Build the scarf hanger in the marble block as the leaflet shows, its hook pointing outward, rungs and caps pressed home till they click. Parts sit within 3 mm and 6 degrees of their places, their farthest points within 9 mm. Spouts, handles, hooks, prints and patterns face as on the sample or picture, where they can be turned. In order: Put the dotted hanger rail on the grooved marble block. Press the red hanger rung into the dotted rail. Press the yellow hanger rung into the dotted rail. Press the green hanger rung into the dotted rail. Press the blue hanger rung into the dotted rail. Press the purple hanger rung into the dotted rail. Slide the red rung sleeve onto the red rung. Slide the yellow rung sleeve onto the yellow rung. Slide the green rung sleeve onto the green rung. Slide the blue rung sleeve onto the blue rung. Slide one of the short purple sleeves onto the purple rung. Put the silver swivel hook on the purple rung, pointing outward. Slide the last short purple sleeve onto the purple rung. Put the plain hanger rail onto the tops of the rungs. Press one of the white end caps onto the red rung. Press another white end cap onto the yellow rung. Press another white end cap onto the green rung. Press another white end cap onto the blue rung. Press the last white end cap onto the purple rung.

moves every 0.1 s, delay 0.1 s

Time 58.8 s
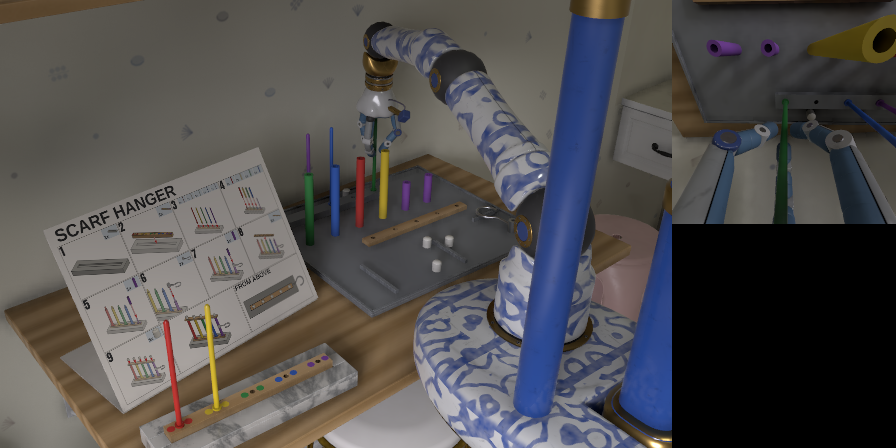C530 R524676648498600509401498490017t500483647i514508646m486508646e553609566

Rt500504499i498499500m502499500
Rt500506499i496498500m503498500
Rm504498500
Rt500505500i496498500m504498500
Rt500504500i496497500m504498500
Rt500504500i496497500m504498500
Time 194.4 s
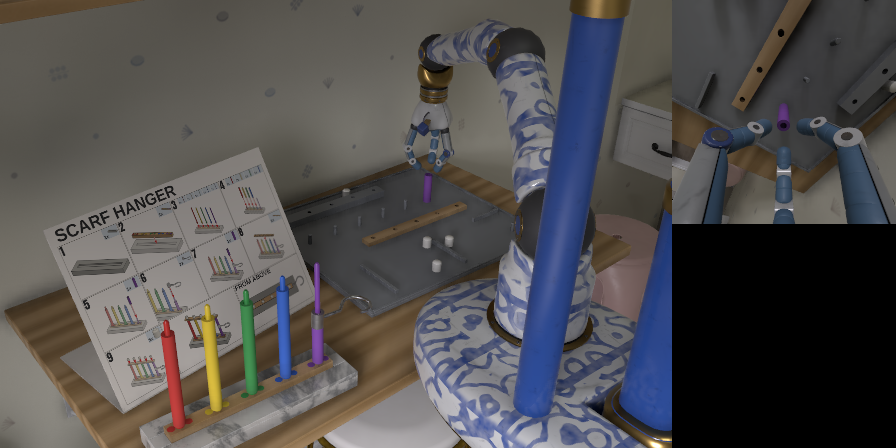C530 R554683642500600501434500576033t500476647i522513647m479512646e576600566

hold
hold
R500502500
R500506500
R500512500
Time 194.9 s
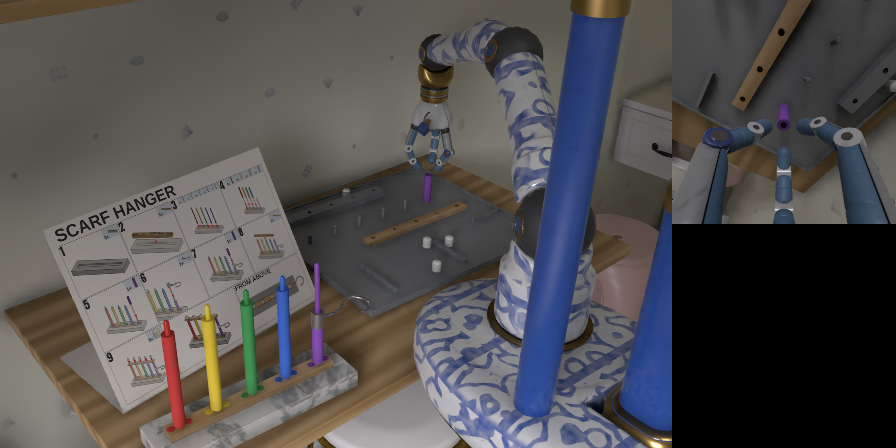C530 R554683642500600501434499576033t500476647i522513647m479512646e575600566

R500516500t500503500i497498500m502499500
R500517500t500504499i496498499m503498499
R500515500t500507497i492495497m508496497
R500510500t500501500i499499500m501500500
R499505500m500500501
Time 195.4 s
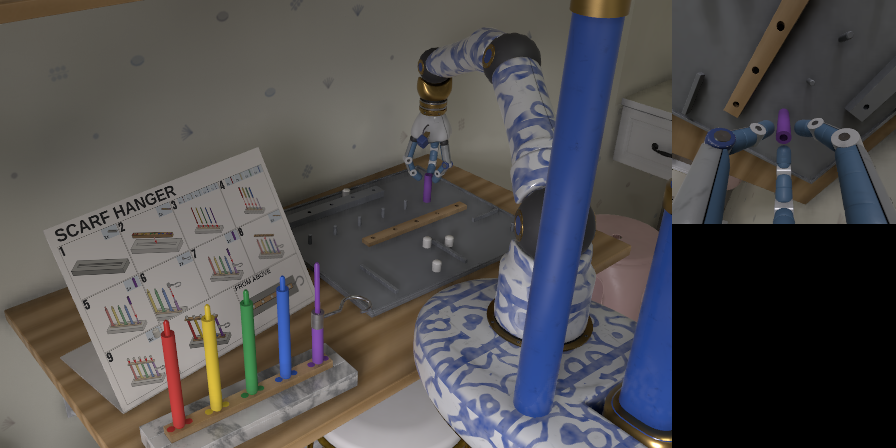C530 R554691642500600501434500576023t500481645i517510645m483510645e575603568

R500502499
hold
R500500500t500499500
Rt500503500i498499500m502499500
Rt500506500i496498500m504498500
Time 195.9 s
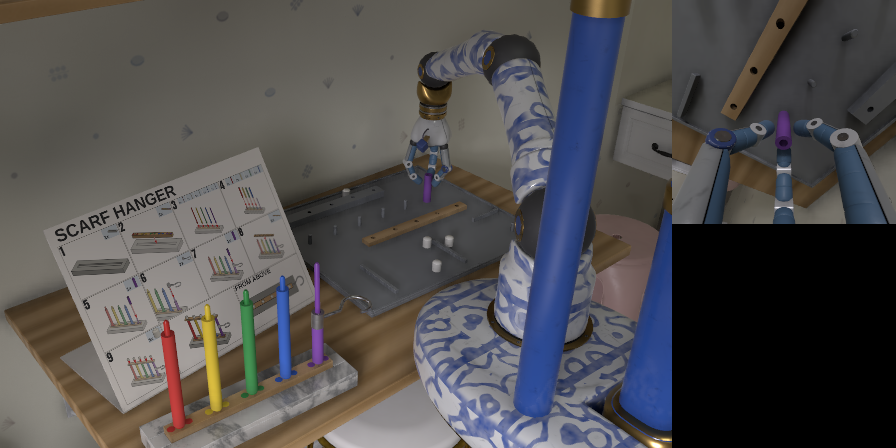C530 R554692642500600501434500576026t500479647i518510647m482511647e575603568

hold
Rt500506500i496498500m504497500
Rt500506500i496498500m504497500
Rt500501500i496498500m504497500
Ri499500500m502499500
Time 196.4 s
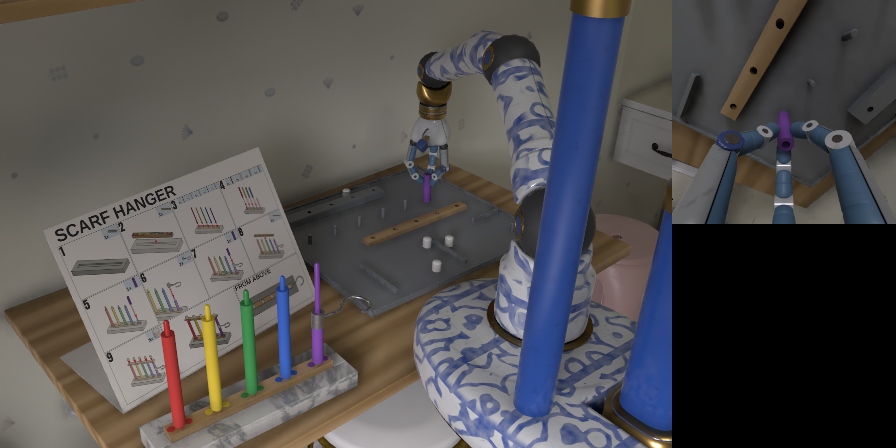C530 R554692642500600501434500576015t500486648i514508647m486508647e575603568

Rt500505497i495497497m505498497
Rt500509496i492495495m508496495
Rt500511495i489493494m511494494
Ri489493494
hold
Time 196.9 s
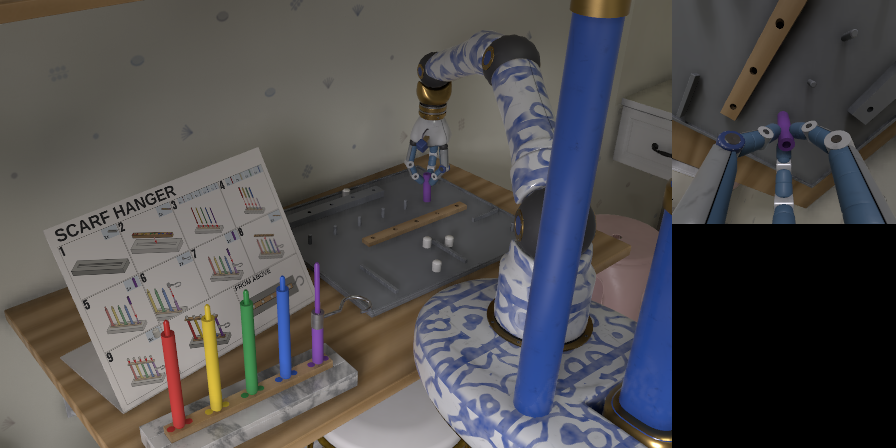C530 R554692642500600501434500576012t500488646i513508647m488507646e575603568

hold
R500495500
R500489499
R499479497
R498472494500499500500
R494468483500497500500
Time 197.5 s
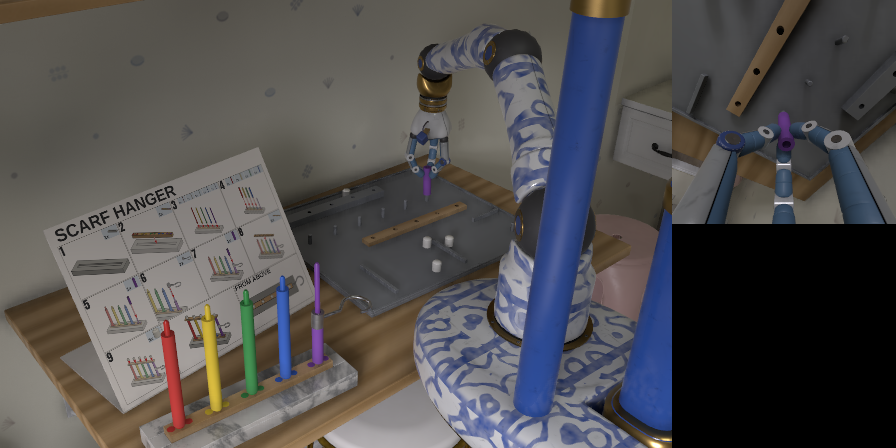C530 R553684641500600501434499575012t500488646i513508647m488507646e575599565

R489468471500495500500
R485471461500493500500
R483475455499492500500
R482477451499491500500
R481478450499491500500
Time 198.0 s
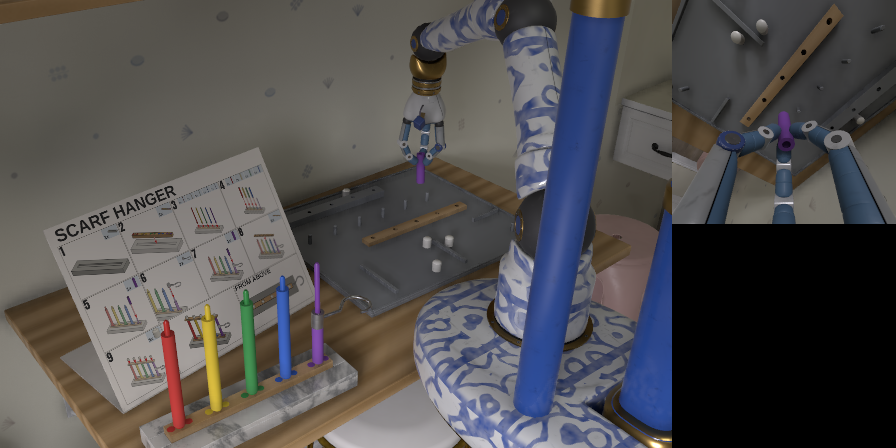C530 R546670621500600502425499566012t500488646i513508647m488507646e575578550

R480479450499491500500
R481480450499491500500
R481480450499491500500
R481480450499491500500
R480480450499491500500
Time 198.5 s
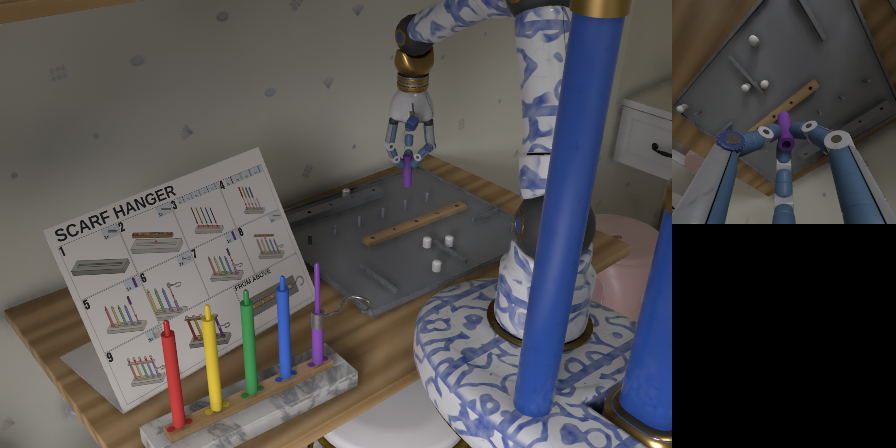C530 R535659595500600502415499553012t500488646i513508647m488507646e574564530

R480480450498491500500i489492493m510495494
R480480450498491500500
R480481451499491500500
R480481450499491500500
R480481450499491500500
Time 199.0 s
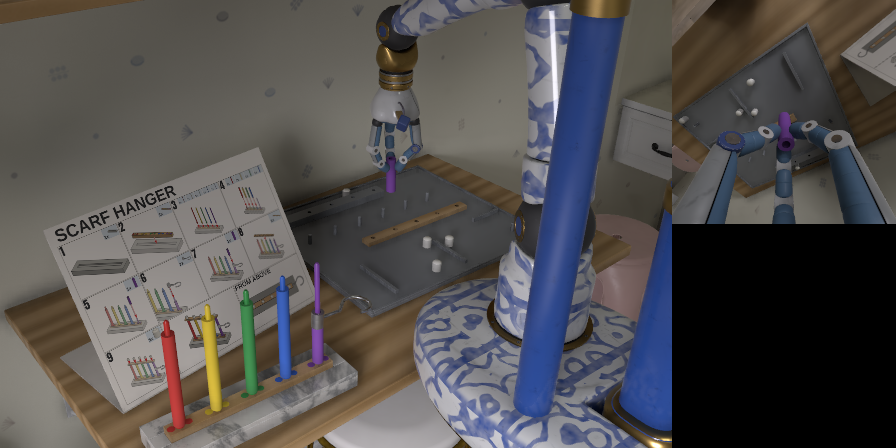C530 R525649569500600502408499539012t500488646i513508646m488507646e572556510

R480480450499491500500
R480481450499491500500
R480481450499491500500
R480482449499490500500
R480482449499490500500
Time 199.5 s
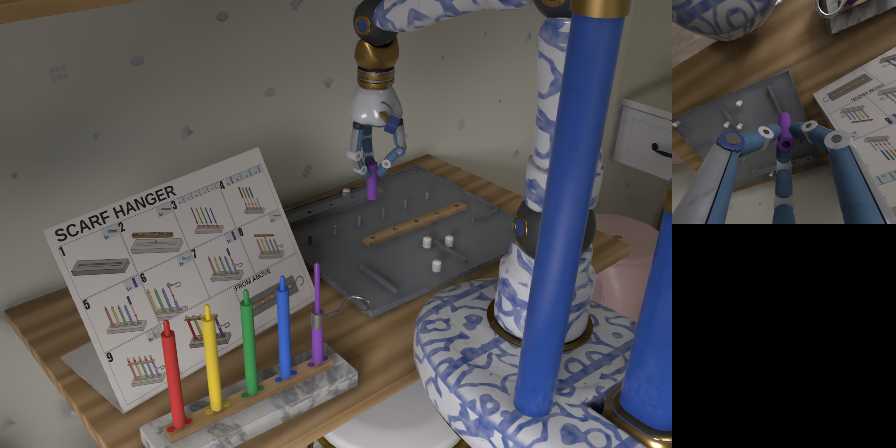C530 R514640543500600502403500523012t500488646i513508646m488507646e573554490

R480484449499491500500e502501472
R479486449499491500500
R479488448499490500500
R479490447498490501500
R479491447498491501500
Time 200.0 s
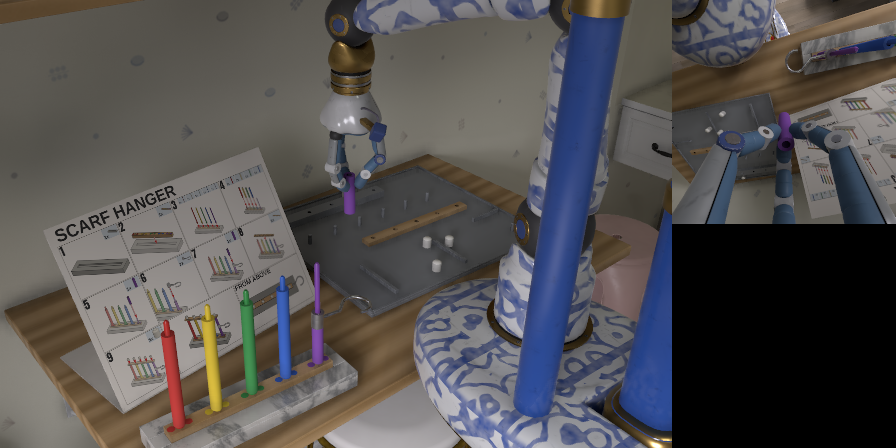C530 R504633516500600502400500507012t500488646i513508646m488507646e575555479

R479494448499491500500
R479497449499490500500
R482503456499491500500
R485508466499494501500
R490509479499497501500
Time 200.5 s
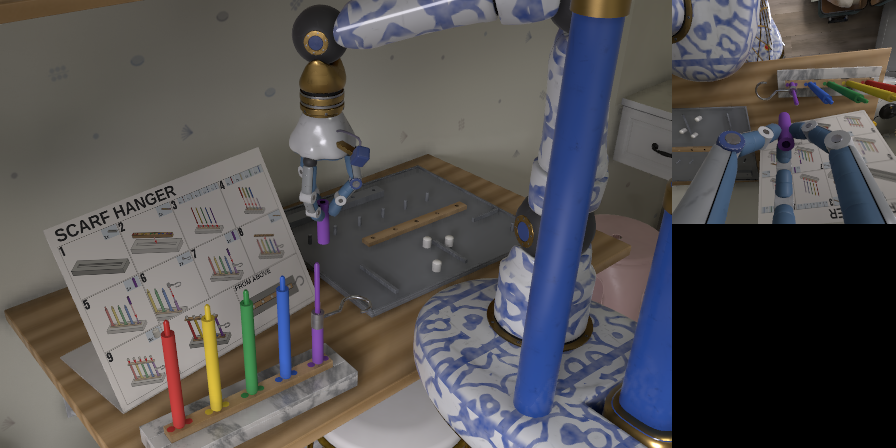C530 R494633492500600502400500492012t500488646i513508646m488507646e573554483

R496507490499498500500
R499504498m509496496
R500502500499500501500
hold
R500500500
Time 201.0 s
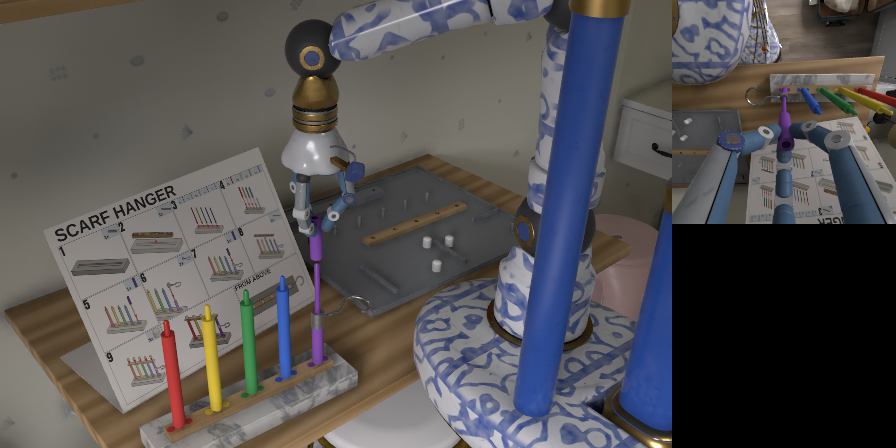C530 R493636489499600501400499490012t500488646i513508646m488507646e572554484

hold
hold
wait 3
R500501500
R501503501500500501500
R501504501499500502500
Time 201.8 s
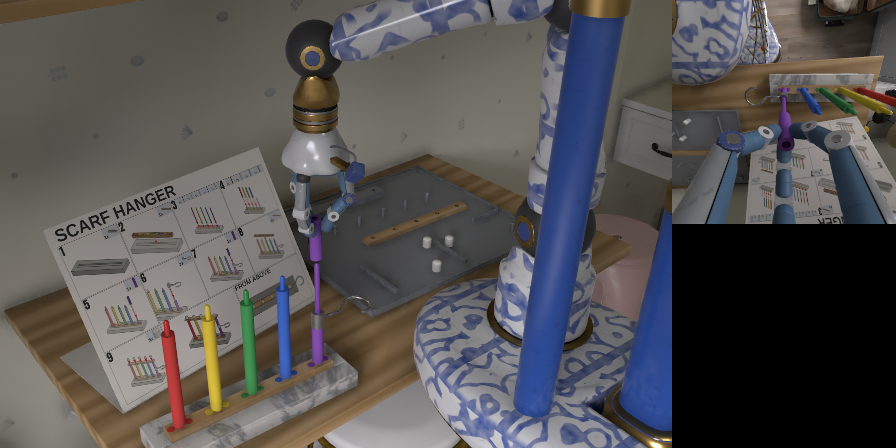C530 R493636490499600501400499490012t500488646i513508646m488507646e573554484

R501504501
R501504501500500501500
R500504501
R499504500
R500503500
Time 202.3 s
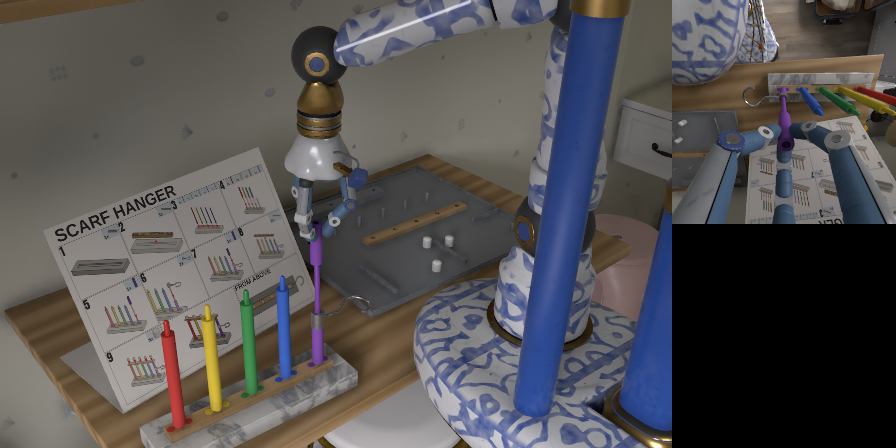C530 R493638490497600500401497490012t500488646i513508646m488507646e573554483

R500502501
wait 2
R500500500
hold
R500501500
R500504500
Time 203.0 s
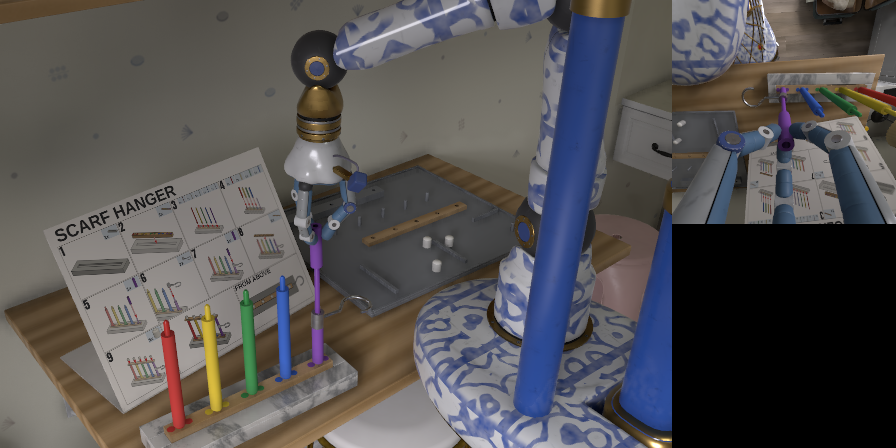C530 R493639490497600500400497491012t500488646i513508646m488507646e573554484

R500510500
R500520500
R500529500
R501533501
R500532500e485503534
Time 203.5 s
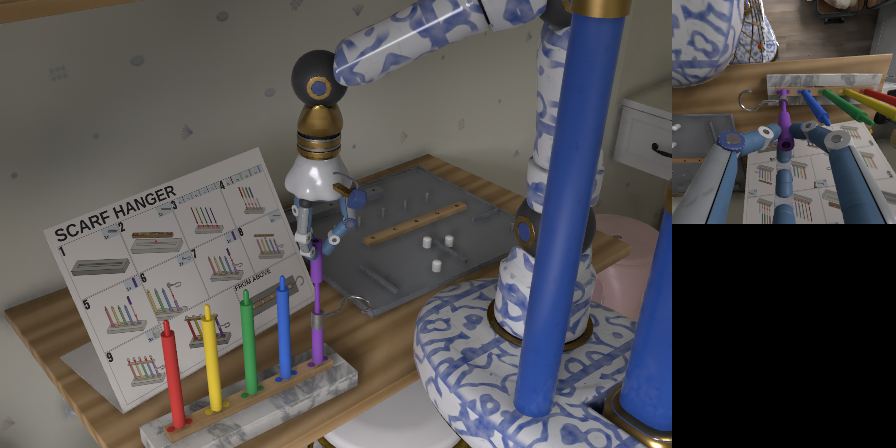C530 R493649490497600500400497491012t500488646i513508646m488507646e569554493

R500526499e486504530
R500519500
R500511500
R500505500t501506497i491494495m507496496
Rt500502499i497498499m502499499
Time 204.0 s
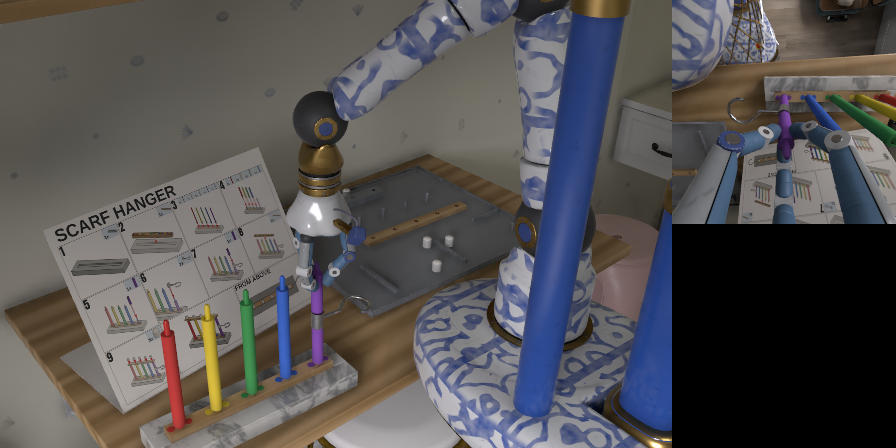C530 R493660490497600500401497490012t500488646i513508646m488507646e564556503

Rt500499500i501500500m499500500
Rt500499500i501501500m499501500
Rt500498500i502501500m498501500
Rt500498500m498502500
Rt500494500i504503500m496503500
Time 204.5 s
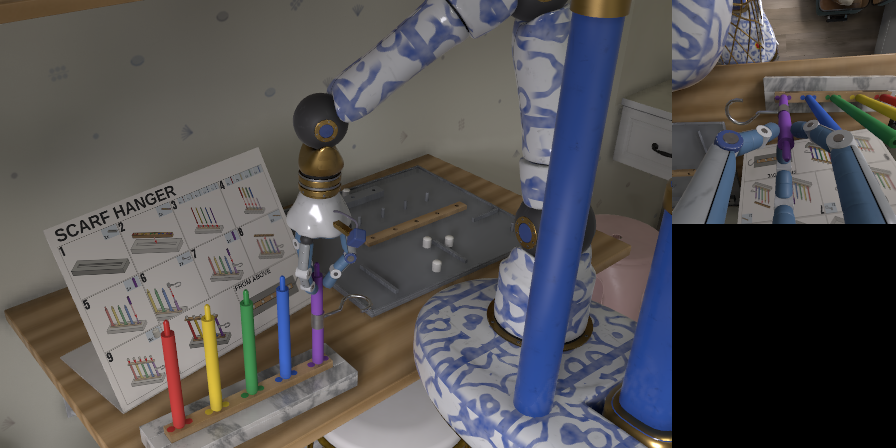C530 R493660490497600500400497491017t500485647i516509647m486508646e564556503

Ri504502500
Ri502501500
hold
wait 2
R500497500t500496500i503502500m497502500
R500493499
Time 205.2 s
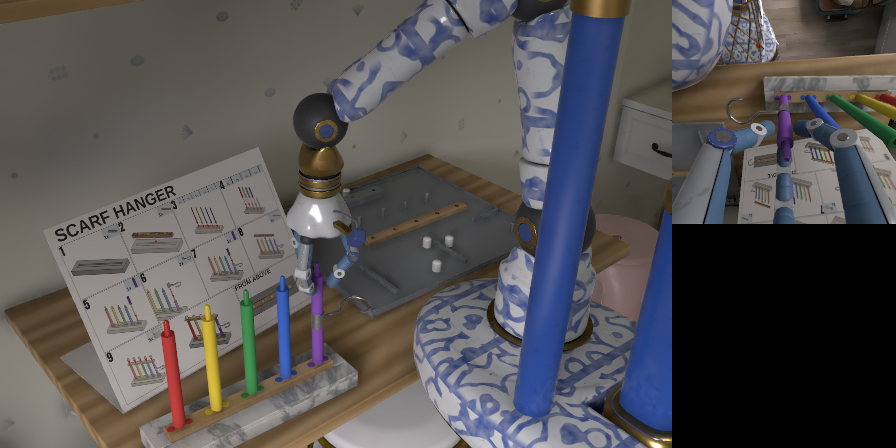C530 R493660490497600500400497491026t500479647i518510646m482511646e564556502

R501483500
R502472502t500498500i502501500m498501500
R504468509500502500500t500493500i506503500m494503500
R507471517500504500500t500489500i509505500m490505500
R512483530499507499500t500491500
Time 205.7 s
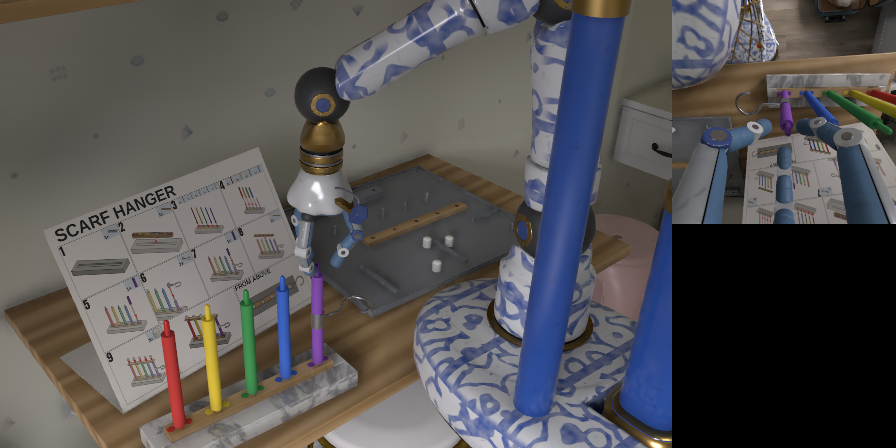C530 R494648493497600501400497492038t500472647i523513646m477514646e572554484

R516498541499510499500
R518510548500511499500
R519516548500511499500
R519519548500512499500
R519520549501512500500
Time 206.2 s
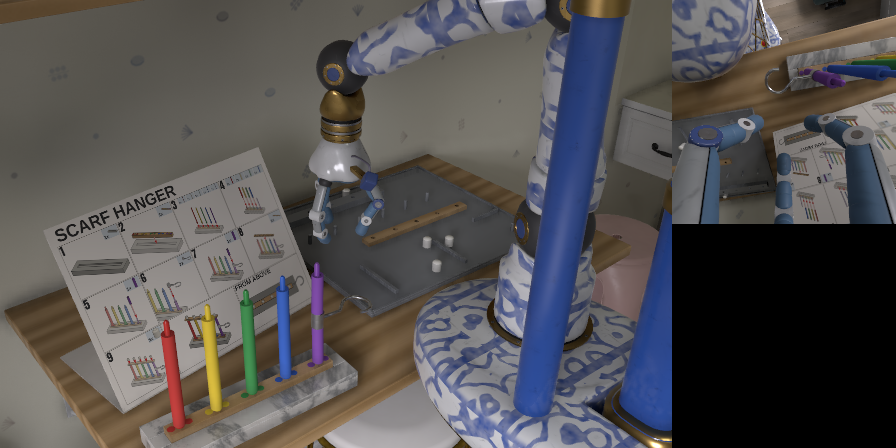C530 R503650515498600499401498510054t500465647i530517647m470517646e572554486

R519520548501511500500
R519521547501511499500
R518521547501511499500
R518521548501512499500
R518521548501512500500
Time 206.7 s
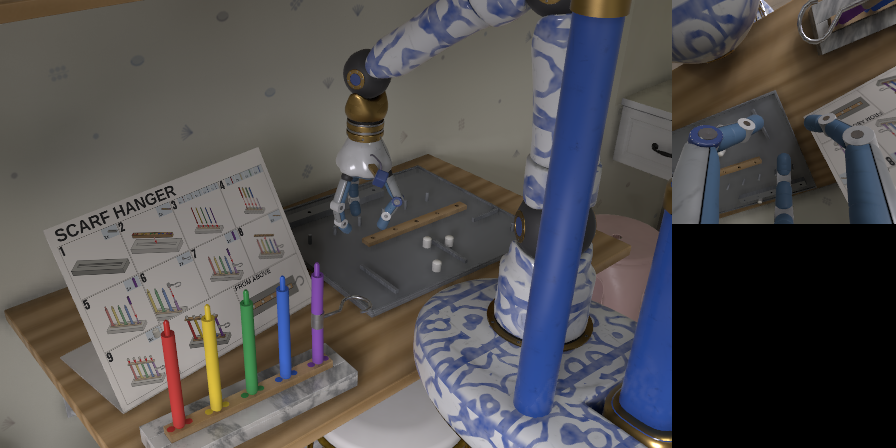C530 R513661540498600499405499531054t500465647i530517647m470517646e571555504

R519522547501511500500
R518522547501511499500e505511541
R518521548501511499500
R518522548501511500500
R518522547501511500500
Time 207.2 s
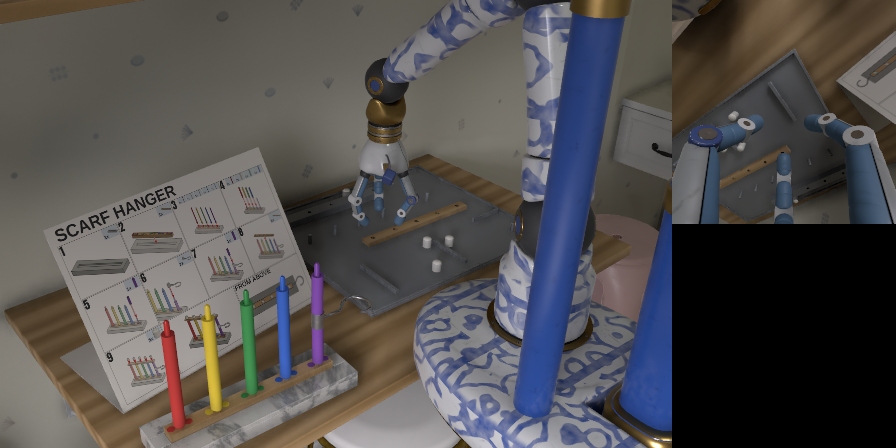C530 R523672565499600499413499550054t500465647i530517647m470517646e573561525

R517522547501512499500
R517522548501512499500
R518523547502511500500
R518523547502511500500
R517522547501511500500
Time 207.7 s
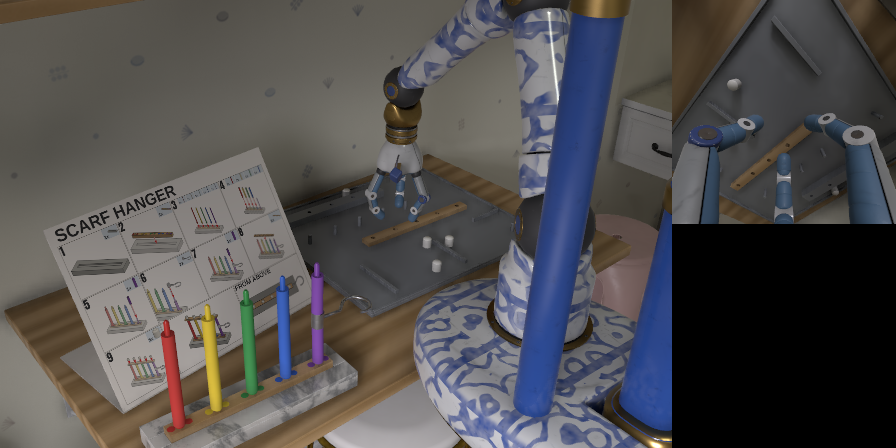C530 R534684589499600500425500566054t500465647i530517647m469517646e575572543

R517522547501511500500
R516522546501511499500
R515521542501510499500
R511516531501507500500
R507509519502505500500
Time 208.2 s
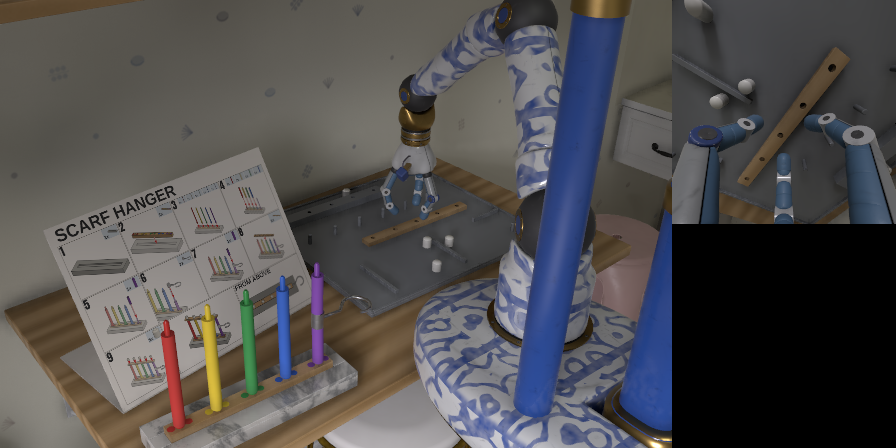C530 R543695612500600499439501579054t500465647i530517647m469517646e576585557

R503504509
R499502504
hold
hold
hold
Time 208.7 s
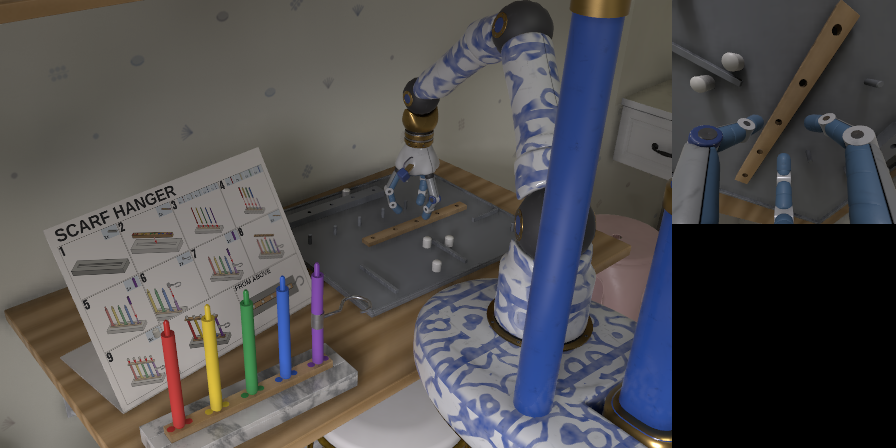C530 R544697616500600501442499581054t500465647i530517647m469517646e576587558

R500501500
R500504500t500503500i498499500m502499500
R499509500t500504499i496498499m503498499
R499513500t500507498i492495498m508496498e502508506
R500514500t500501500i499500500m501500500
R500512500i501501501m500500501
